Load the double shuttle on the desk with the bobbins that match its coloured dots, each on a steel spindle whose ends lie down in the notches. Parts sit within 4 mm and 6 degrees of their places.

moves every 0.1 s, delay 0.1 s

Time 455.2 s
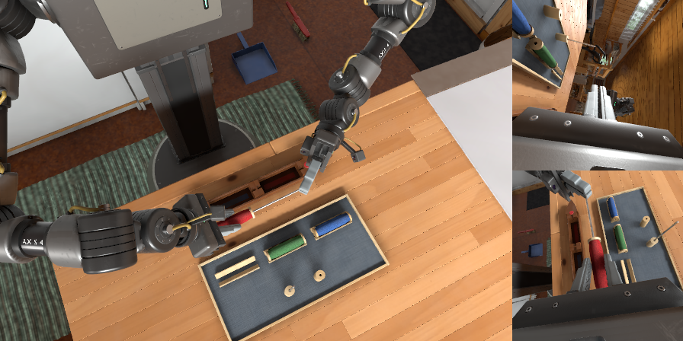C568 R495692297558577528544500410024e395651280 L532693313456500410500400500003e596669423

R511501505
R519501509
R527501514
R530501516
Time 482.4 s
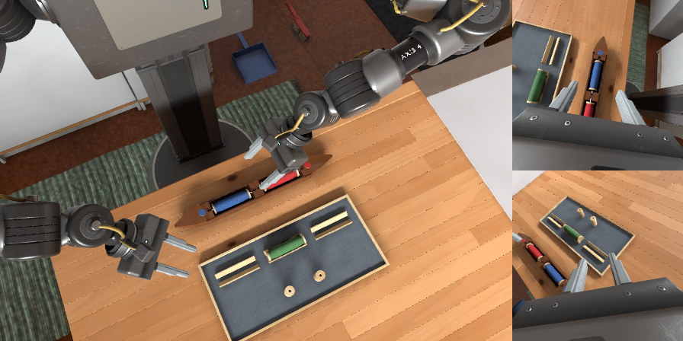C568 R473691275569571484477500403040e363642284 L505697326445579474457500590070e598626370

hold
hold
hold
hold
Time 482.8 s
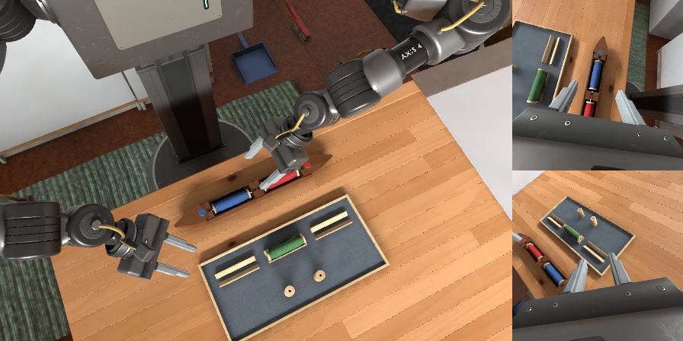C568 R473691275569571484477500403040e363642284 L505697326445579474457500590070e598626370

hold
hold
hold
hold
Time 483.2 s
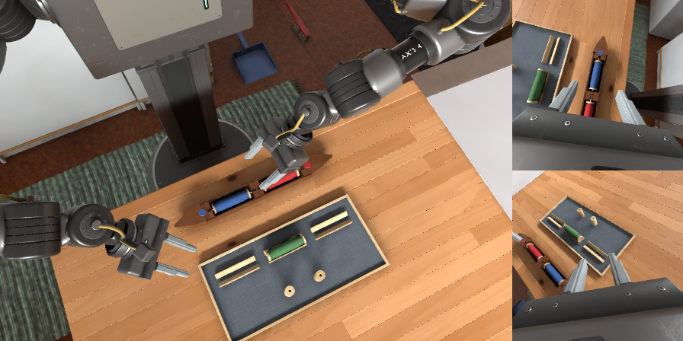C568 R473691275569571484477500403040e363642284 L505697326445579474457500590070e598626370

done
